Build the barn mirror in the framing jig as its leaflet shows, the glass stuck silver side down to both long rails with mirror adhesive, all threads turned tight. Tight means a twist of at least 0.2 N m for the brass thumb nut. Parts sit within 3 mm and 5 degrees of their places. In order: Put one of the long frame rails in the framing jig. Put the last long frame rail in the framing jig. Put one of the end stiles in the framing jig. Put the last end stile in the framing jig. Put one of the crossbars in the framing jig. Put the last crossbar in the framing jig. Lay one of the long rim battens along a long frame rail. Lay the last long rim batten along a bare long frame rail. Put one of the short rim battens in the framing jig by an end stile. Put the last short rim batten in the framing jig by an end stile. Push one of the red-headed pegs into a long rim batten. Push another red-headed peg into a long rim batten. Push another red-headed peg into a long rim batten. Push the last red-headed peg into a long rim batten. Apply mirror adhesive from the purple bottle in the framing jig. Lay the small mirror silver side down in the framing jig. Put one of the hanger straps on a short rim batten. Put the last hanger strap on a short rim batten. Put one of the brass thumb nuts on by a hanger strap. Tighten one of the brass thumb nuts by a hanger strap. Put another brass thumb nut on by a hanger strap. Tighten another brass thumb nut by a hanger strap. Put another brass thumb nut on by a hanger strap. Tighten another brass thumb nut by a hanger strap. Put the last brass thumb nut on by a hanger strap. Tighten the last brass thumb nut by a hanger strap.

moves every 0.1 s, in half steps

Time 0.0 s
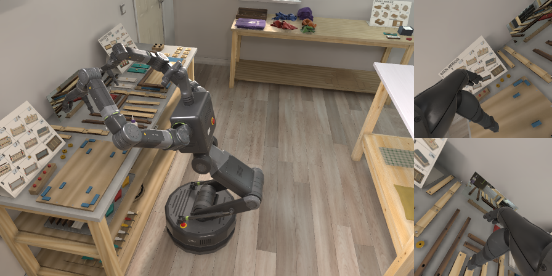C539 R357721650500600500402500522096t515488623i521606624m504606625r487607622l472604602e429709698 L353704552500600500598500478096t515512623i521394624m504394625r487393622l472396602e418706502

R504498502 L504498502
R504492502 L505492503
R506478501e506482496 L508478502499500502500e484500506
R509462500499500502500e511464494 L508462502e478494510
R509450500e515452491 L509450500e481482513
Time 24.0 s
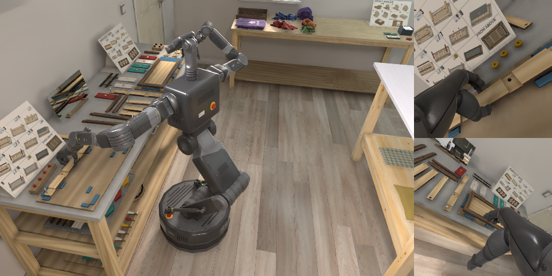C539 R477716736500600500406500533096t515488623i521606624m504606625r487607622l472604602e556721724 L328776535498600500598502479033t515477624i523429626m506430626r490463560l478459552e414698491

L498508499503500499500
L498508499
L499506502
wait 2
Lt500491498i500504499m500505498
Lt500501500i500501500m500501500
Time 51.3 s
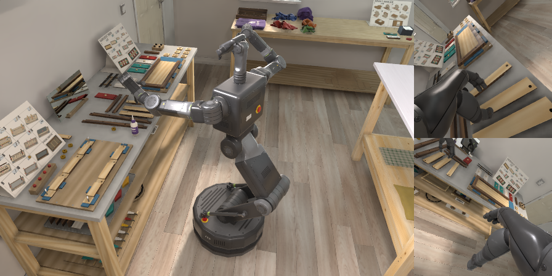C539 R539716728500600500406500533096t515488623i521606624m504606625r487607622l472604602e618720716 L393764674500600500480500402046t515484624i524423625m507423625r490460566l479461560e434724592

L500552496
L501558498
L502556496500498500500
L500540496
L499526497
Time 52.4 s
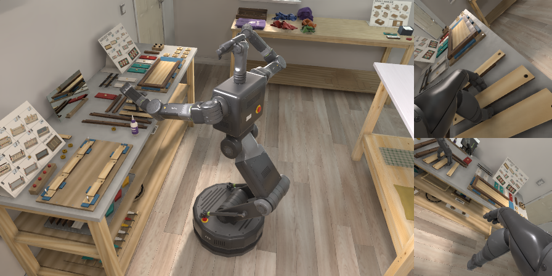C539 R539716728500600500406500533096t515488623i521606624m504606625r487607622l472604602e618721716 L393781673500600500481500402046t515484624i524423625m507423625r490460566l479461560e436731593

hold
Lt500495500i500505500m500505500
Lt500496500i500505500m500505500
Lt500496500i500505500m500505500
Li500501499m500501499
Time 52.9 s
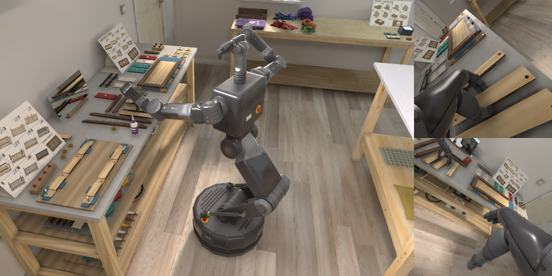C539 R539716728500600500406500533096t515488623i521606624m504606625r487607622l472604602e618721716 L393780673500600500481500402035t515480625i524430626m506429626r490460566l479461560e436731593

Lt501489498i499503499m500503499r500500498l500500498
Lt501483496i499506499m500506498r500500497
Lt501482496i499508499m500507498r500500497l501500497
Lt501483496i499510498m500510497r500500497
Lr500500497l501499498
Lt501483496r500500497l501500498
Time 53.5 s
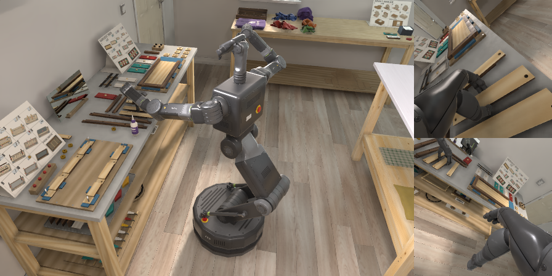C539 R539716728500600500406500533096t515488623i521606624m504606625r487607622l472604602e618720716 L393780673500600500481500402033t515477624i524429625m507429625r490460561l479460556e436731593

Lm499509497r500500497l500500498
Lr500503499
hold
hold
Lr500502501
hold
Lr500501502
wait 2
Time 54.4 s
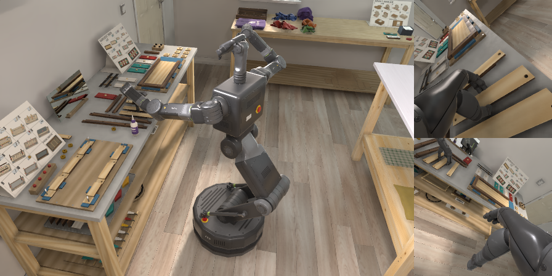C539 R539716728500600500406500533096t515488623i521606624m504606625r487607622l472604602e618721716 L393781673500600500481500402033t515477624i524429625m506429625r491464562l479460554e436731593

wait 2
L501484498
L501468498
L500450496e489476491
L501436494
L500424491
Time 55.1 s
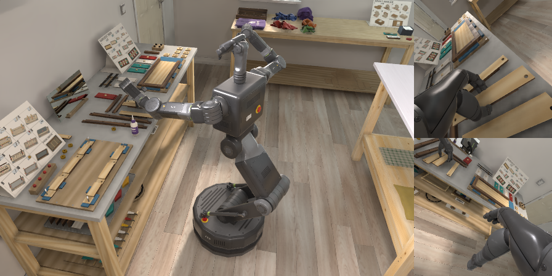C539 R539716728500600500406500533096t515488623i521606624m504606625r487607622l472604602e618720716 L393771673500600500481500402033t515477624i524429625m506429625r491464562l479460554e435727591

L501420487501502498500
L501412478500504500500
L503404470500504500500
L504402462500506500500
L502400457500506500500
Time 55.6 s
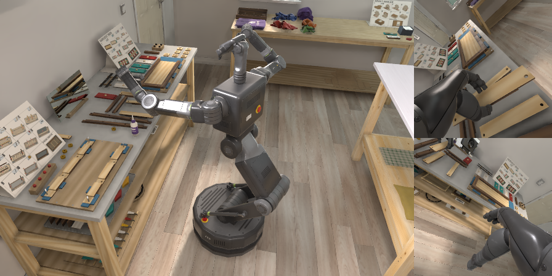C539 R539716728500600500406500533096t515488623i521606624m504606625r487607622l472604602e618721716 L394748667500600500478500403033t515477624i524429625m506429625r491464562l479460554e431719586

L501398454501506498500
L504398453501508498500e491448481
L503400455500508500500e495442482
L502402457500506500500
L501418463500504500500
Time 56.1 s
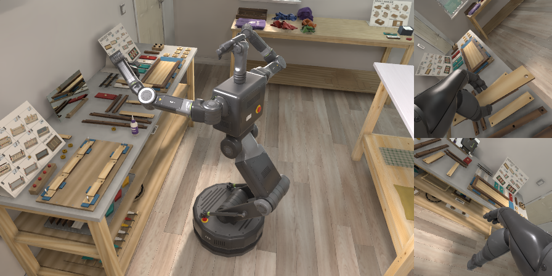C539 R539716728500600500406500533096t515488623i521606624m504606625r487607622l472604602e618721716 L394725657500600500472500404033t515477624i524429625m506429625r491464562l479460554e429705581

L502442472500504500500
L501468483
hold
hold
hold
hold
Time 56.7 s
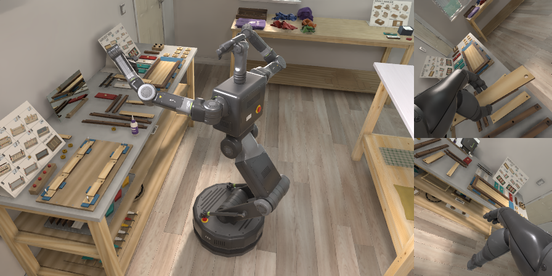C539 R539717728500600500406500533096t515488623i521606624m504606625r487607622l472604602e618721716 L394715653500600500470500405033t515477624i524429625m506429625r491464562l479460554e430701580

hold
B503505504
B508513511
B515522520
B520531527
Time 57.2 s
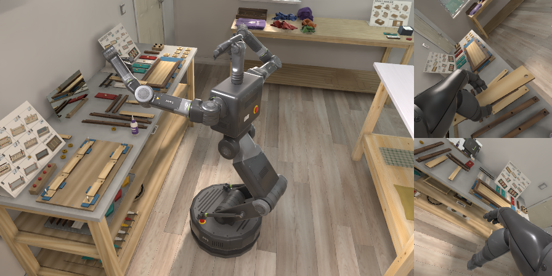C539 R527716725499600500404499529096t515488623i521606624m504606625r487607622l472604602e609720716 L386714644499600500474500403033t515477624i524429625m506429625r491464562l479460554e425701575

B525540534
B529547539
B532552544
B534556548
B535558550
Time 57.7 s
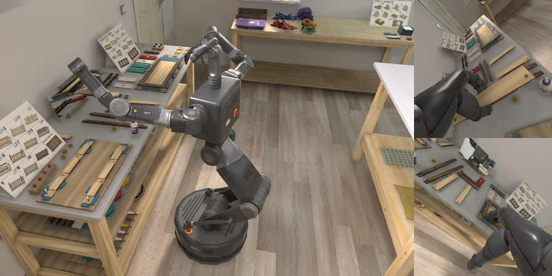C539 R478717708500600500401500514096t515488623i521606624m504606625r487607622l472604602e564720712 L351715606500600500489500401033t515477624i524429625m506429625r491464562l479460554e403701545

B535559550
B535558549
B534555547
B531550543
B528546539
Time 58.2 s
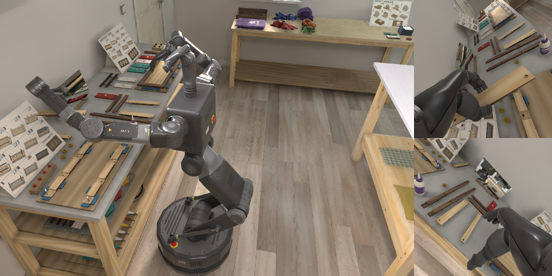C539 R433716683500600500400500498096t515488623i521606624m504606625r487607622l472604602e512721699 L324715562500600500505500400033t515477624i524429625m506429625r491464562l479460554e383701507

B524539533
B519530526
B513521519
B507512511
hold
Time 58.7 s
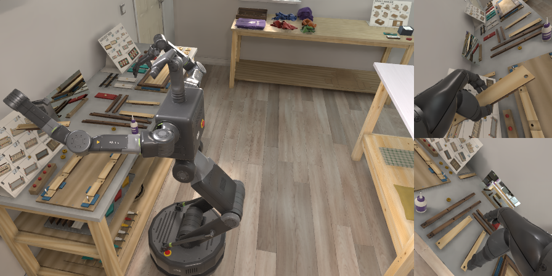C539 R410716666500600500401500489096t515488623i521606624m504606625r487607622l472604602e488721689 L312715535500600501514501401033t515477624i524429625m506429625r491464562l479460554e376701486

hold
hold
hold
hold
hold
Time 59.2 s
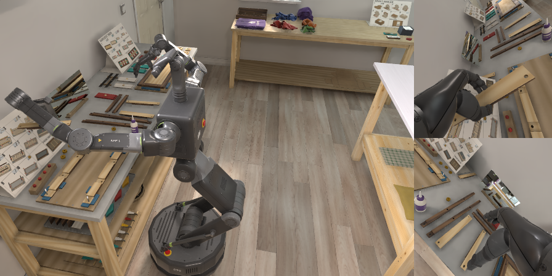C539 R411716667500600500401500490096t515488623i521606624m504606625r487607622l472604602e488720690 L313715537500600500514500401033t515477624i524429625m506429625r491464562l479460554e376701487

hold
hold
hold
L511510481
L523528460
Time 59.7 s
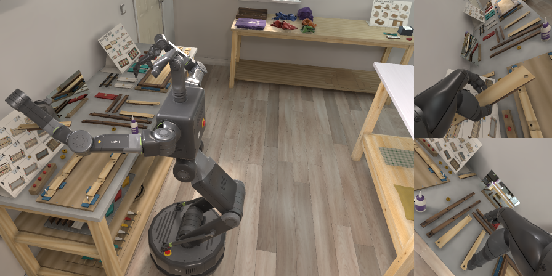C539 R411717667500600500401500490096t515488623i521606624m504606625r487607622l472604602e488721689 L314716535500600500514500401033t515477624i524429625m506429625r491464562l479460554e376702485

L535546434
L544558419
L549564412500502500500
L550564415501504498500
L549562417501508498500
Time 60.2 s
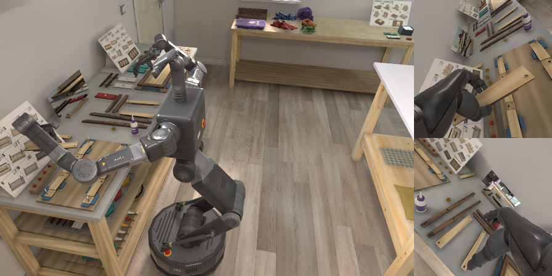C539 R411716666500600500401500490096t515488623i521606624m504606625r487607622l472604602e488721689 L325732514500600500512500401033t515477624i524429625m506429625r491464562l479460554e384719461

L549564417501514498500
L547564416500520500500e553530432
L547564416498524499500e552522440
L547564416498526499500e551518446
L546568420500528500500
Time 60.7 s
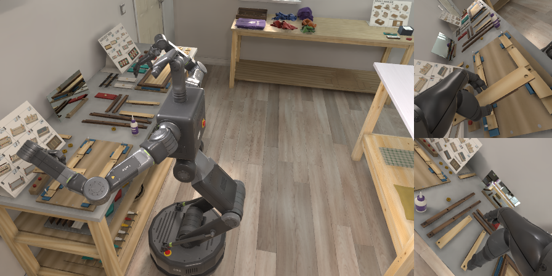C539 R411716666500600500401500490096t515488623i521606624m504606625r487607622l472604602e488721690 L338750492499600500492499400033t515477624i524429625m506429625r491464562l479460554e398727444

L537574433500524500500
L528578449499518497500
L515566472499510497500
L508548488
L503524499
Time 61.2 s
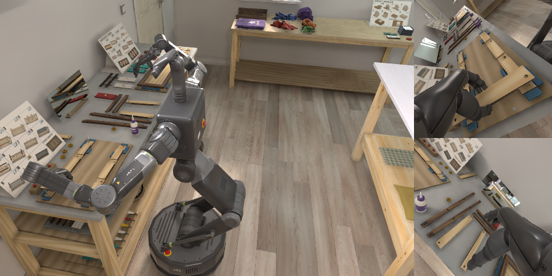C539 R411716666500600500401500490096t515488623i521606624m504606625r487607622l472604602e488721690 L343766483500600500481500402033t515477624i524429625m506429625r491464562l479460554e406732438

L500508500
hold
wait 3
L499498502
hold
L499500502
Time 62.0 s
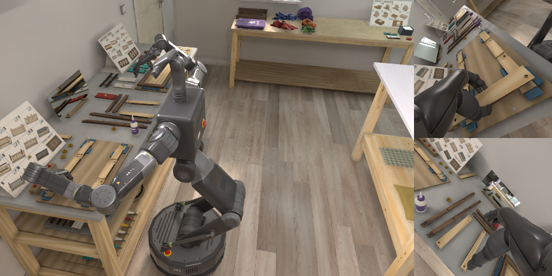C539 R411716666500600500401500490096t515488623i521606624m504606625r487607622l472604602e488721690 L343767483500600500481499402033t515477624i524429625m506429625r491464562l479460554e406732438

hold
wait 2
L501500498500502500500
L499502497499502497500
L499502497
L500502500
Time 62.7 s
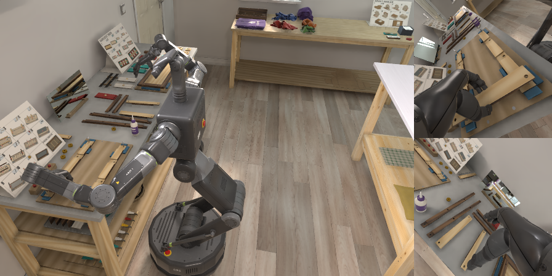C539 R411716666500600500401500490096t515488623i521606624m504606625r487607622l472604602e488721690 L343768483501600499480499402033t515477624i524429625m506429625r491464562l479460554e405732439

L501504498
L501506498
L501506498
L500506500
L500506500
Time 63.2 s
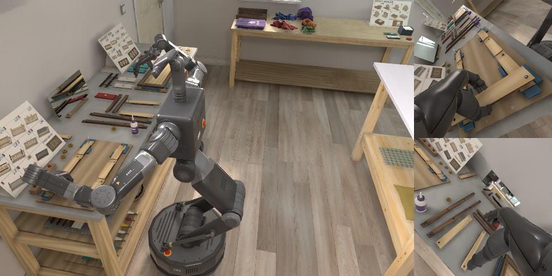C539 R411716666500600500401500490096t515488623i521606624m504606625r487607622l472604602e488721690 L343769483501600499480499402033t515477624i524429625m506429625r491464562l479460554e405733438

L500504500
hold
hold
L501498503
hold
L501498503
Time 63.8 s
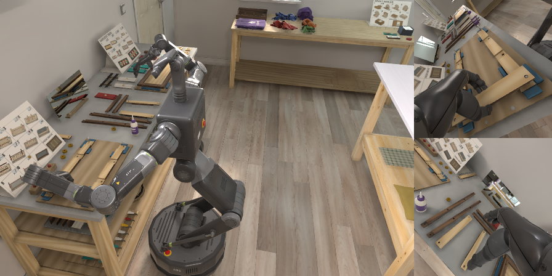C539 R411716666500600500401500490096t515488623i521606624m504606625r487607622l472604602e488721690 L343770484501600499480499402033t515477624i524430625m506430625r491464562l479460554e405733439

L501498503
hold
L501500498
L500500496
L498498495
L498498495
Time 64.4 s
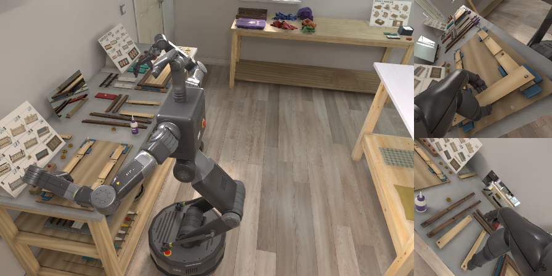C539 R411716666500600500401500490096t515488623i521606624m504606625r487607622l472604602e488721690 L343770483501600499480499402033t515477624i524430625m506430625r491464562l479460554e405733439

L500500496
hold
L500498500
L501498503
hold
hold
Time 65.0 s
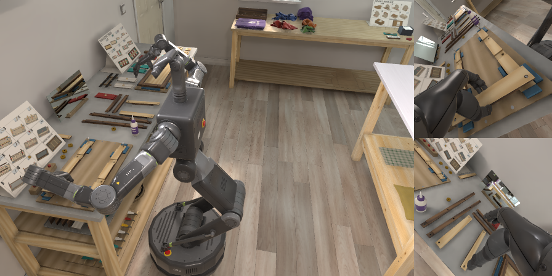C539 R411716666500600500401500490096t515488623i521606624m504606625r487607622l472604602e488721690 L343770483501600499480499402033t515478624i524430625m506430625r491464562l479460554e405733439

hold
L500508500501500503500
L500516500
L501518498
L501518498501500503500
L500514500
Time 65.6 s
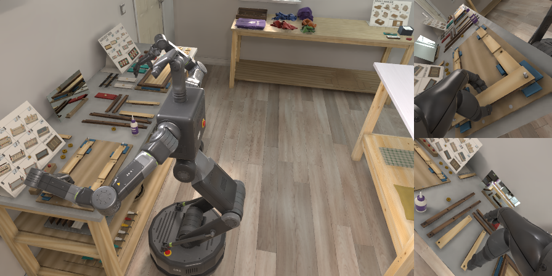C539 R411716666500600500401500490096t515488623i521606624m504606625r487607622l472604602e488721690 L343774483499600500480499402033t515478624i524430625m506430625r491464562l479460554e407734438

L500510500501500503500
L503506499501500503500
L505502498
L503502499501500498500
L500504500500500496500
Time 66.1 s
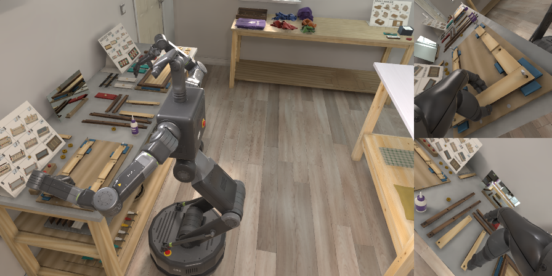C539 R411716666500600500401500490096t515488623i521606624m504606625r487607622l472604602e488721690 L343776483498600500480500402033t515477624i524430625m506430625r491464562l479460554e408735437

L499508502500500496500
L499510502500500496500
L499506502499500497500
hold
hold
